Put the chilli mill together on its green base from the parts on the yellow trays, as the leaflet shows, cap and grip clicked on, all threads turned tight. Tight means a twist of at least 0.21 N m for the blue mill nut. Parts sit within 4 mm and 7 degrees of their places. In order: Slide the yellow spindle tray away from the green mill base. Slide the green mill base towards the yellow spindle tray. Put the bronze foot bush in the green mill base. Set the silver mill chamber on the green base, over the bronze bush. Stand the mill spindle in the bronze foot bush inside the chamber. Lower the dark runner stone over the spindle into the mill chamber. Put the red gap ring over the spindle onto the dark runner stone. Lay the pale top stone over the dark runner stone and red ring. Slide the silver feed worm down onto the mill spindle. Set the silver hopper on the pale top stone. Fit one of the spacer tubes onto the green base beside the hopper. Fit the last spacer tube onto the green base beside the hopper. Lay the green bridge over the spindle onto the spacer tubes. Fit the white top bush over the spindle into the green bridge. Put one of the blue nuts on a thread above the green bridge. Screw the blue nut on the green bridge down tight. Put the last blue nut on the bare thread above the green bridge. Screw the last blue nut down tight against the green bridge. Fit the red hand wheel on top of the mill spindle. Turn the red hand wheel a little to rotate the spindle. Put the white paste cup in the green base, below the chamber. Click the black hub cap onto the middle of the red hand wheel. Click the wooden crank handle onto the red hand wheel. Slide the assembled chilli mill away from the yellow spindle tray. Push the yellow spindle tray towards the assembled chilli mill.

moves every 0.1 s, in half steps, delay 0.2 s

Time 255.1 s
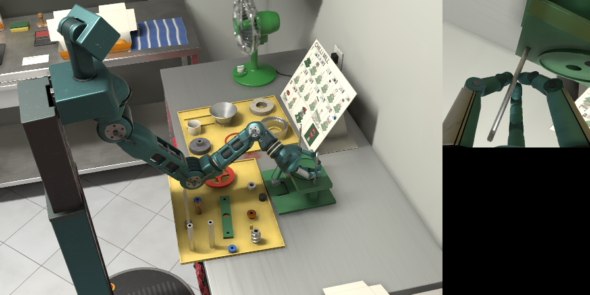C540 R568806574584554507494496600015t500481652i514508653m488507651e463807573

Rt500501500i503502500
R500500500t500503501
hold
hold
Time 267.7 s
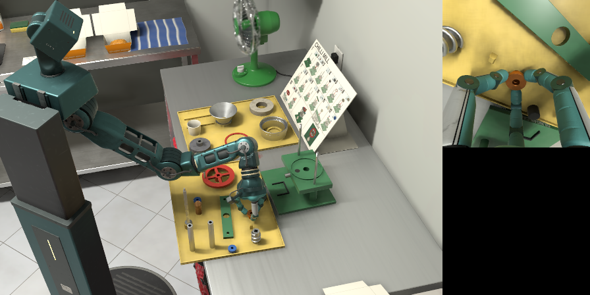C540 R513835554500600500481500598028t500478653i519511653m481511653e446795573

hold
hold
R498476500501500494500
R498450500499500490500
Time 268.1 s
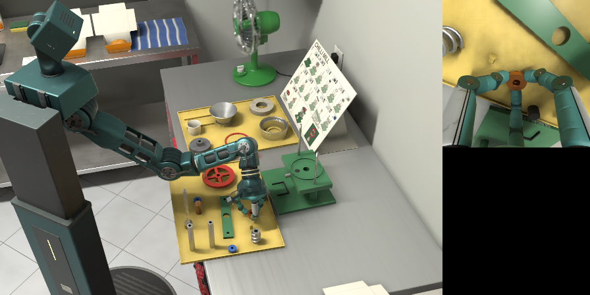C540 R513836554500600500481500598026t500479652i519511652m482511652e446795573

R498420500497500486500
R498402502497500488500
R498392500497500486500t500510496i488492494m510494495
R498390500497500486500t500511495i486492493m512493494
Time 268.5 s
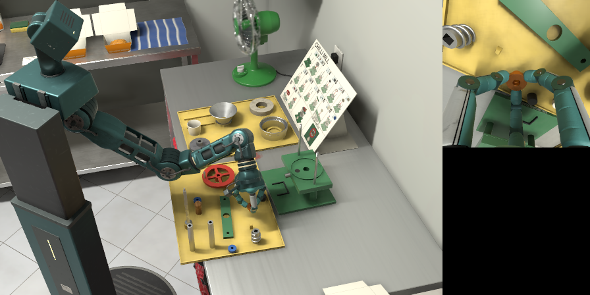C540 R513821554509600499481503598026t500479652i519511652m482511652e446795573

R498390500498500482500t500512495i486491493
R498390502496500474500i486491493
R496392500495500467500i486491493
R496396502495500465500i486491493
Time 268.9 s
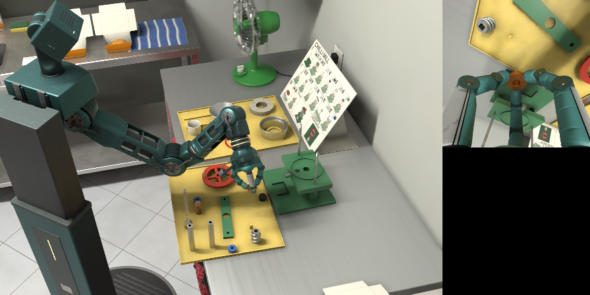C540 R513799554523597496482508598025t500480652i519511652m482510652e450790574

R496414500496500472500
R498436500498500478500
R498448500497500484500
R498454500497500486500
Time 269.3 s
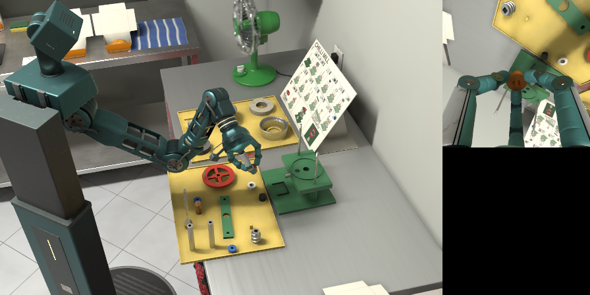C540 R513780554543590494484514598025t500480652i519511652m482510652e451788575

R498456502497500488500
R500458502499500488500
R500458500499500486500
R498458500499500486500
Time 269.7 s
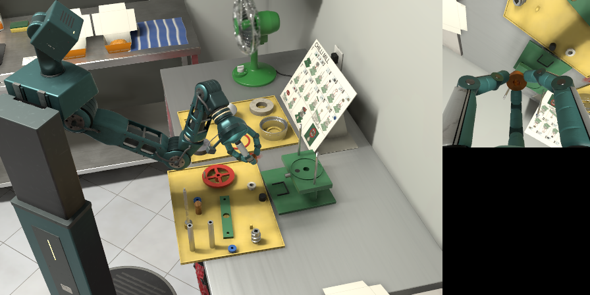C540 R513771555552585493486517597025t500480652i519511652m482510652e453785575

R498456500497500488500
R498456500497500492500
R500458500499500492500
R500462500499500490500
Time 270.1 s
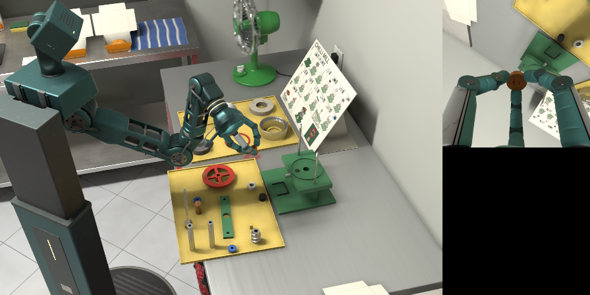C540 R513762554559581491487520597025t500480652i519511652m482510652e455782576

R498476500
hold
hold
hold
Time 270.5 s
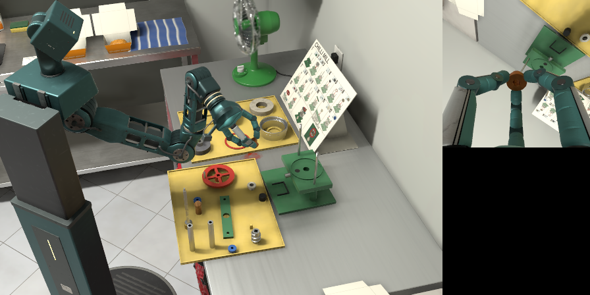C540 R513757554562578491488521597025t500480652i519511652m482510652e457779576

B504500495
B516500483
R502500502 B532499463
R505502508 B546497442
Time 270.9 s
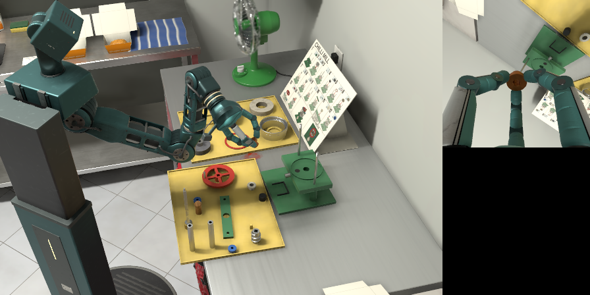C540 R513757555562578491488520597025t500480652i519511652m482510652e458779578

R507502509 B551496433
R506502502 B548496438
B537497451
B521497469
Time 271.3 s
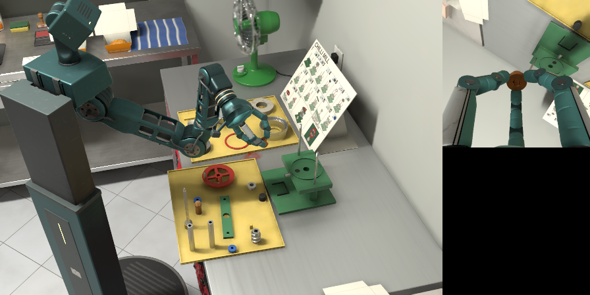C540 R523757554560578482502521598025t500480652i519511652m482510652e469779582

R491496493 B507498480
B500498478
B499498465
B500498448
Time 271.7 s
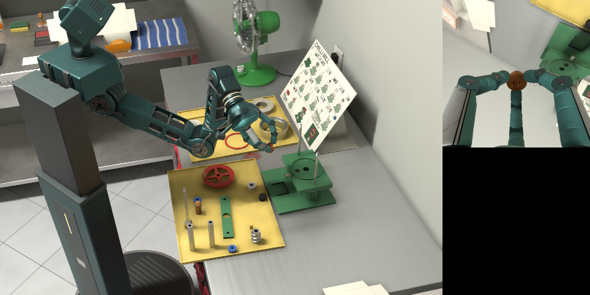C540 R523757546559578478509521597025t500480652i519511652m482510652e473779580

B500498437
Ri486490493m513494494 B500498432
R497498497i486490493m513494494 B500498434
R495498497i486490493m513494494 B501498441
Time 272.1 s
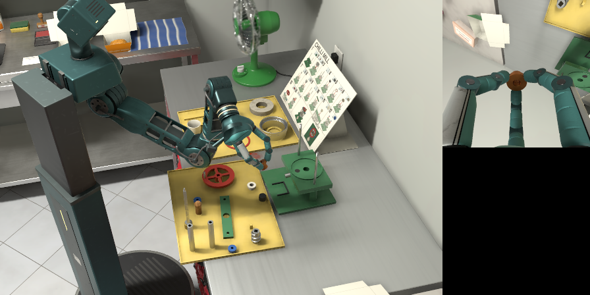C540 R517757524554578468525521594025t500480652i519511652m482510652e472779565

Ri486490493m513494494 B501498454
Ri486490493m513494494 B500498471
R502500505i486490493m513494494
R503498505i486490493m513494494
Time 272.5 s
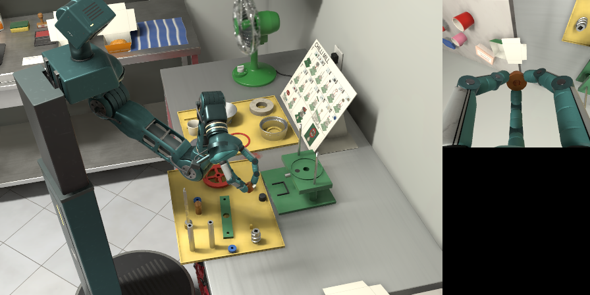C540 R507757506549578461538521590025t500480652i519511652m482510652e469779553

R500498504i486490493m513495494
Ri486490493m513495494
Ri486490493m513495494
Ri486490493m513495494
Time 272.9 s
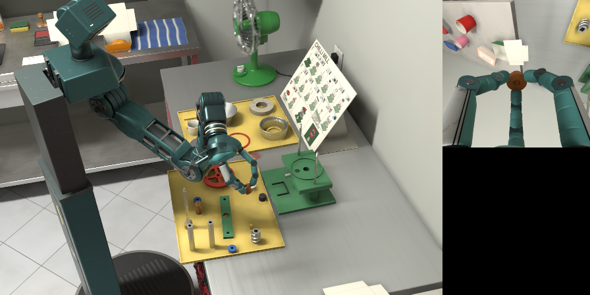C540 R507757506549578461538521590025t500480652i519511652m482510652e469779553

Ri486490493m513495494
Ri486490492m513495494
Ri486490492m513495494
Ri486490493m513495494
Ri486490493m513495494 B500500500
R509504514500494504500i486490493m513495494
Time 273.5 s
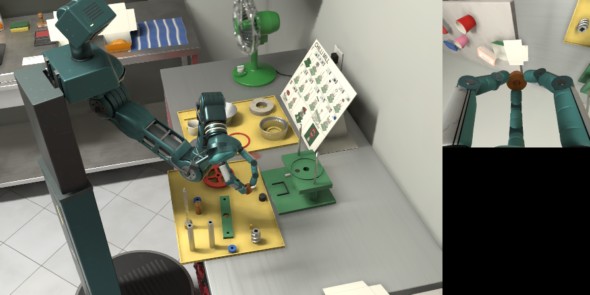C540 R507757506549578461538521590025t500480652i519511652m482510652e469779553

R522510529500486509500i486490493m513495494
R538518548501478513500i486490493m513495494
R547522562500474515500i486490493m513495494
R550524569501470517500i486490493m513495495
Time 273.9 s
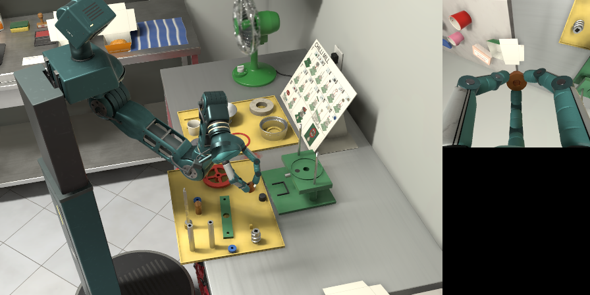C540 R512759512548581466529522593025t500480652i519511652m482510652e471779557

R553524570502468519500i486490493m513495495
R550524569502468519500i486490492m513495494
R550524569500470520500t501511495i486490493m513495494
R551524571500470518500t501511495i486490493m513495494
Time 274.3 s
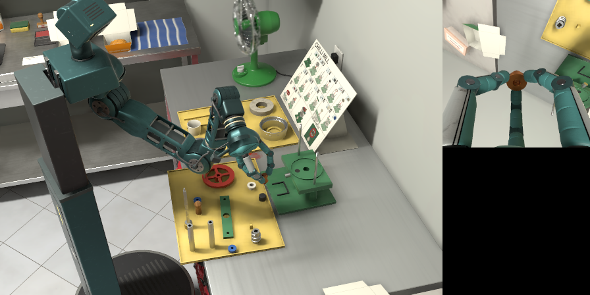C540 R522764526543587476505524597025t500480652i519511652m482510652e474779565

R552522573501468517500t501511495i486490493m513495494
R551524576501468517500t501511495i486490493m513495494
R551524576502470519500t501511495i486490492m513495494
R552524577502470519500i486490492m513495494
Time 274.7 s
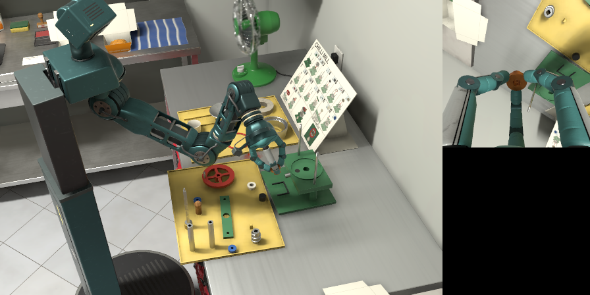C540 R532769541535592485481523595025t500480652i519511652m482510652e477778573

R552524579501470517500i486490492m513495494
R551524582501468517500i486490493m513495494
R551524585501468517500i486490493m513495494
R551524586501470517500i486490493m513495494
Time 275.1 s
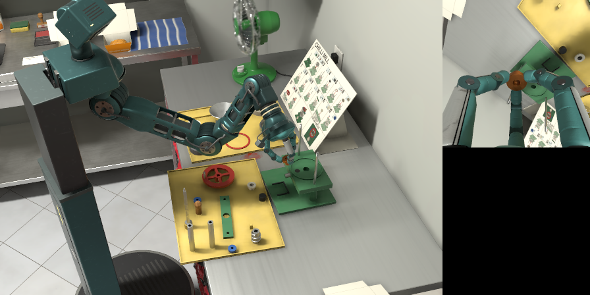C540 R543775558524597493458517589025t500480652i519511652m482510652e480774582

R550526587501470517500i486490493m513495494
R549524590501470517500i486490493m513495494
R549524592501470517500i486490492m513495494
R546528589501470517500i486490492m513495494
